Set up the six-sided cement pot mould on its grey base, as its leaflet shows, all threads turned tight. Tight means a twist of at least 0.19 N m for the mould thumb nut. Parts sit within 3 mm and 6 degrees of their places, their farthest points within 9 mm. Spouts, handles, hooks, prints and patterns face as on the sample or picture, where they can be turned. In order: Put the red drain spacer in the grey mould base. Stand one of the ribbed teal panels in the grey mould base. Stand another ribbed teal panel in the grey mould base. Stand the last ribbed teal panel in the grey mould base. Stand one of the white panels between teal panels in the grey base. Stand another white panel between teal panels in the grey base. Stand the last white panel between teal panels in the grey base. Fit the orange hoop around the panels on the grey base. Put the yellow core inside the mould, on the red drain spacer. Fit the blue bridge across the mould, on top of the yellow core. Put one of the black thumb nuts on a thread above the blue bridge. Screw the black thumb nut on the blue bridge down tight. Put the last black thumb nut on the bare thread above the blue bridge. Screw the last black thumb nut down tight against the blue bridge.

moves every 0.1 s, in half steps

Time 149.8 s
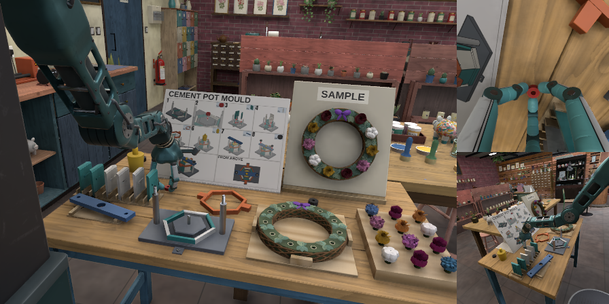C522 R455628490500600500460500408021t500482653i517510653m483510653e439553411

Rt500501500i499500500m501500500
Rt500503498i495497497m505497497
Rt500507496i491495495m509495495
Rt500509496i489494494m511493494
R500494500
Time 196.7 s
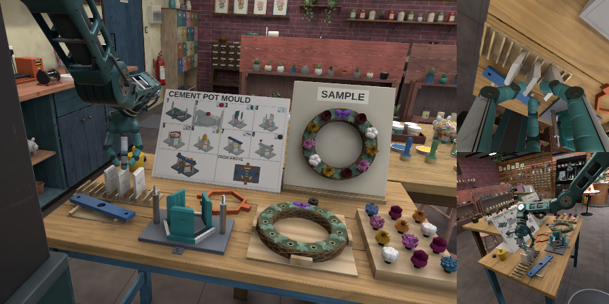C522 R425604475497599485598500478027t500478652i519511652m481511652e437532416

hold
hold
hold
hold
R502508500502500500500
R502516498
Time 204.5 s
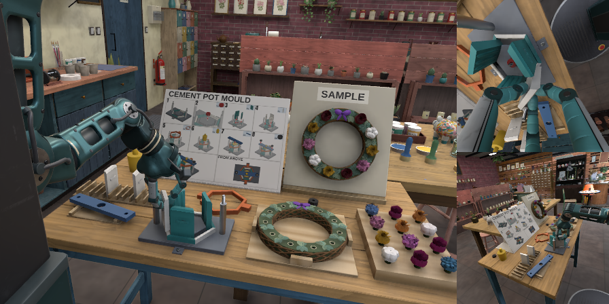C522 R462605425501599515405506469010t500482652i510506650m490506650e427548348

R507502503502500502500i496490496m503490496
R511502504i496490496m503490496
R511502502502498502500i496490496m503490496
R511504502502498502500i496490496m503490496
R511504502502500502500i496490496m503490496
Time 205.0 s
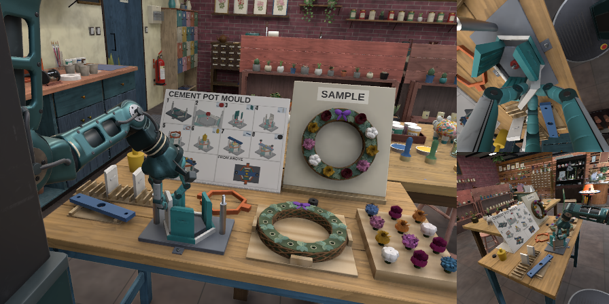C522 R465606426499599517405505468010t500482652i510506650m490506650e426548349

R507506503i496490496m503490496
R502508502i496490496m503490496
R500510500i496490496m503490496
R500510500i496490496m503490496
R500512500i496490496m503490496
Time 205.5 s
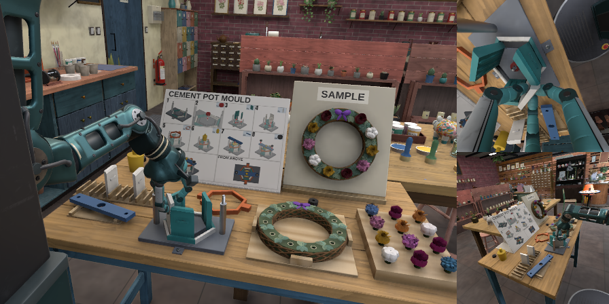C522 R465608426499599517405505469010t500482652i510506650m490506650e426548349

R500512500i496490496m503490496
R500510500i496490496m503490496
R500510500i496490496m503490496
Ri496490496m503490496
Ri496490496m503490496
Ri496490496m503490496
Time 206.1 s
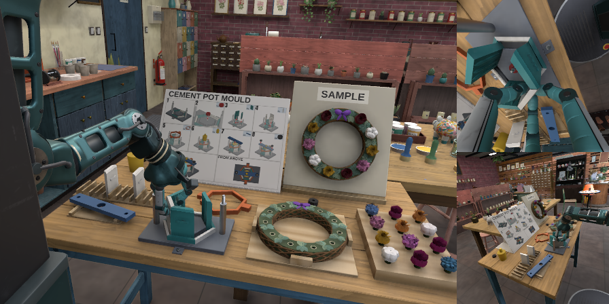C522 R465610427499598517405505469010t500482652i510506650m490506650e426548349

R500504500i496490496m503490496
Rt500513494i496494497m504494498
Rt500504498i499497499m501497499
R500502500t500499500i501500500m499500500
Rt500499500i501501500m499501500
Rt500499500i502501500m498501500
Ri502501500m498501500
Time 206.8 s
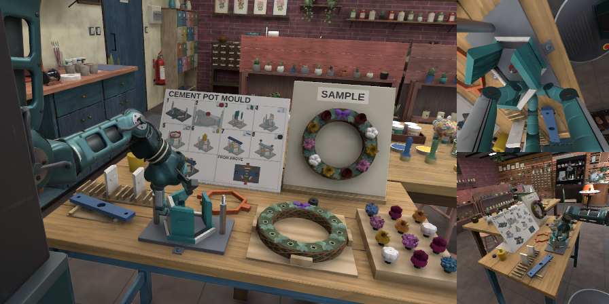C522 R465611427499598517405505469014t500479653i511506650m489506650e426548349

hold
hold
Rt500500499i501501500
R500498500
hold
hold
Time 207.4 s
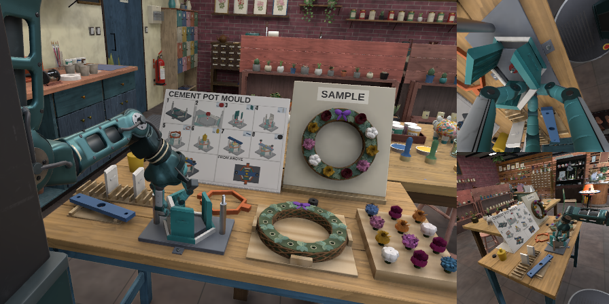C522 R465611427499599517405505469017t500479652i513507650m488507650e426548349

R500496500
R500488500
R498474500i499500500
R498446500
R495422505500498500500
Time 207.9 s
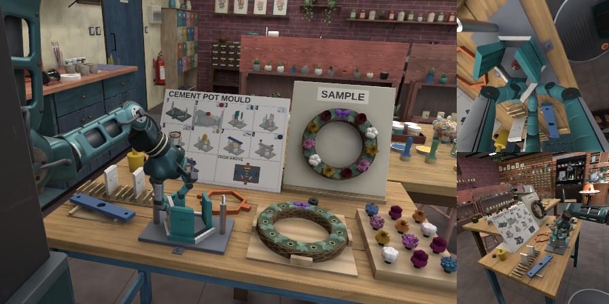C522 R465605427500598517405505469017t500479652i513507650m488507650e426548349

R477416524498492500500t500501501i502501501m498501501
R455424547496486499500i504502502m496502502
R432450571493480497500
R417478586491476496500i503502501m497502501
R406494595489474496500
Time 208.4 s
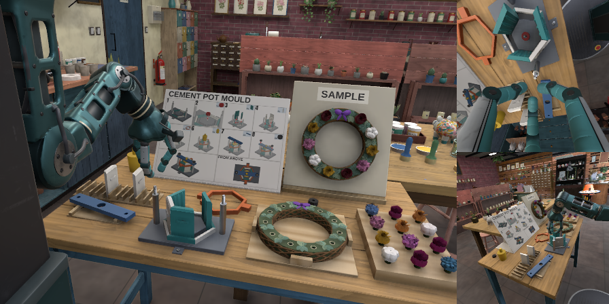C522 R452589440500599513410506456021t500480653i516509652m484509652e432549361

R404498595489474498500
R404500593492474500500
R408502592492474500500
R411506589492474500500
R416512584494474499500
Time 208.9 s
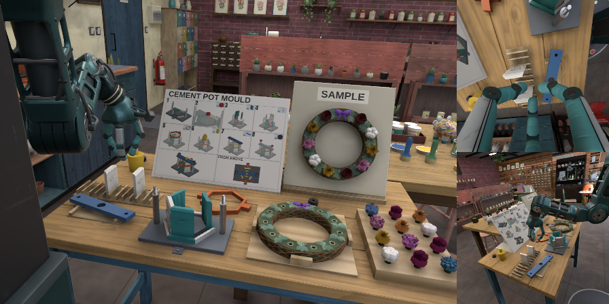C522 R428589464500600504423502436023t500480653i517510652m483510652e427546387

R426530574494478501500
R440546561496484501500
R459554538498490500500
R480552519500494502500
R493540506500496502500
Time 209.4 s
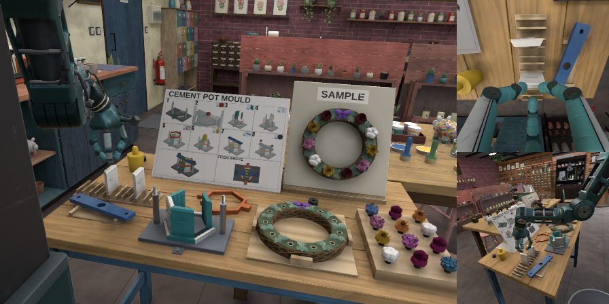C522 R414600477500600499433500426023t500480653i517510652m483510652e421540401

R500526502
hold
hold
R500500500
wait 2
R500502500t500497500i503502501m497502501
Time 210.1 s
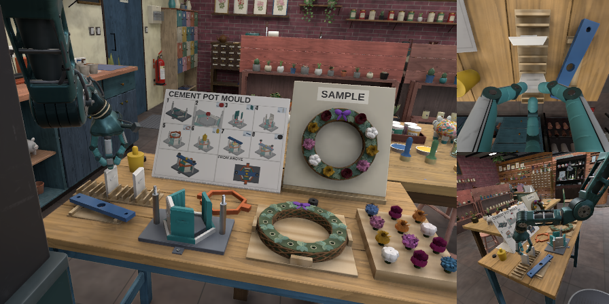C522 R414604477500600500433500426023t500480653i517510652m483510652e421540401

R500504500
R500510502i502501500m498501500
R500518502
R502526500
R502530500
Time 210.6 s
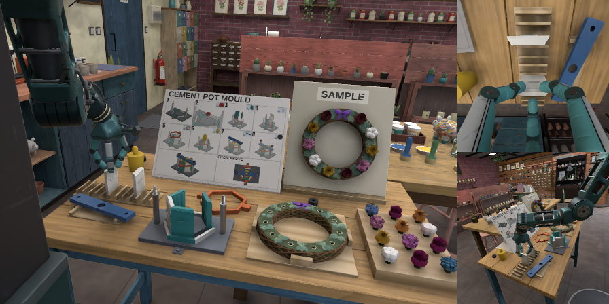C522 R414607477500600500433500426028t500477653i519511652m481511652e421540402

R500524500
R500516500
R500508498
R500504500
hold
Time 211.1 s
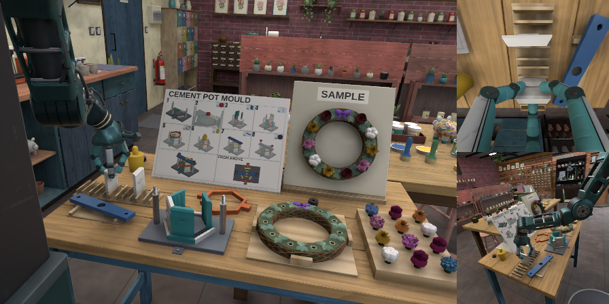C522 R414611477500600500433500426028t500477653i519511652m481511652e421540402

R500500500
Rt500503500i498499500m502499500
Rt500506500i496498500m504498500
hold
Rt500506500i496498500m504498500
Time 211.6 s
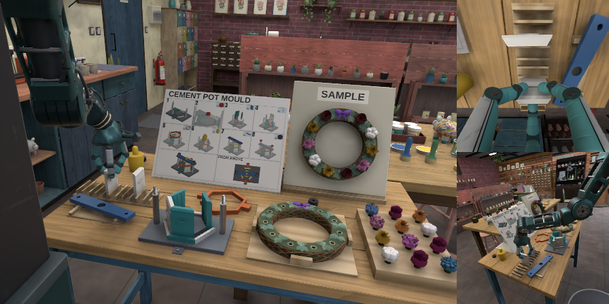C522 R414611477500600500433500426020t500482653i516509652m484509652e421540402

Rt500506500i496498500m504498500
Rt500501500i496498500m500500499
R500500500500500498500i496497500m500500499
Rt500499499i495497500
Ri495497500
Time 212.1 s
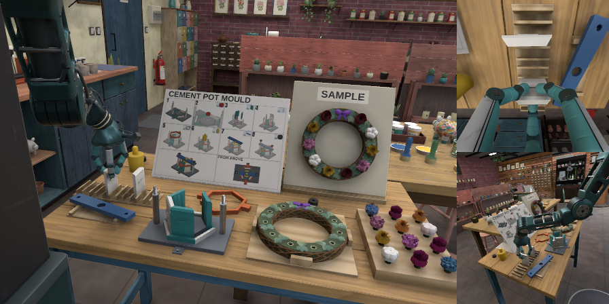C522 R414611477500600500433500426016t500484653i512507653m483510653e420539403

Ri494497499
Rt500501499i497498498
Rt500506498i492495495m508495497
Rt500511495i486492491m514492493
Rt500512494i484491489m517490490
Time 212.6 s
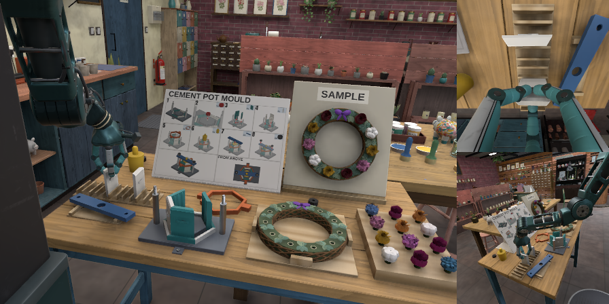C522 R414611477500600500433500426009t500490650i508504652m483510652e420539403

R500498500m517490491
R500486500i486492491
R502470500500502500500t500506497
R505442497500510500500
R511422493500522500500
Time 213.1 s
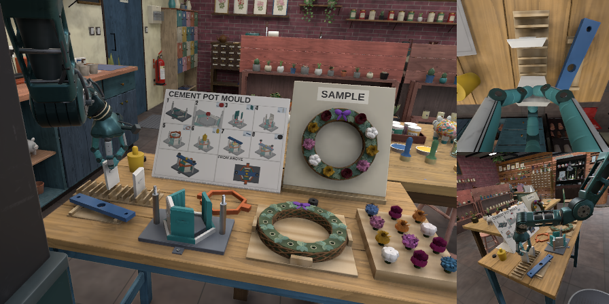C522 R415603477500600500430500429007t500492649i507504651m483510652e421540402

R521416491500544500500
R532424487502566500500
R538444485511576502500
R539464483519578502500
R539478481527576502500
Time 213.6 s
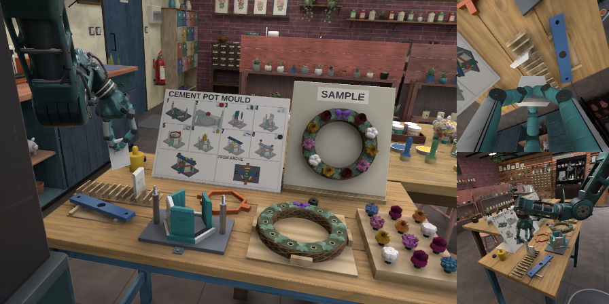C522 R422588474500600508403502474007t500492649i507504651m483510652e422540402

R537482482534574505500
R537488482537570510500
R537492482537570518500
R537496483537566527500
R535498484538564534500
